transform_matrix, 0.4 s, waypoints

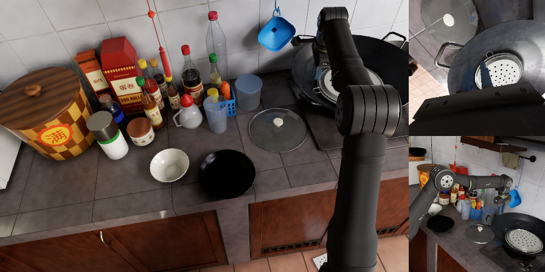R 688 -156 1085, 13 0 -99, 97 -19 13, 17. Camera -93 244 1821, 63 3 -78, -12 -98 -13
matrix: 0.188 0.973 0.132 0.688 0.982 -0.190 0.005 -0.156 0.030 0.128 -0.991 1.085; gripper: 0.017

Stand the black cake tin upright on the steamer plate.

matrix: 0.317 0.914 0.252 0.591 0.947 -0.295 -0.125 -0.043 -0.040 0.278 -0.960 1.086; gripper: 0.025
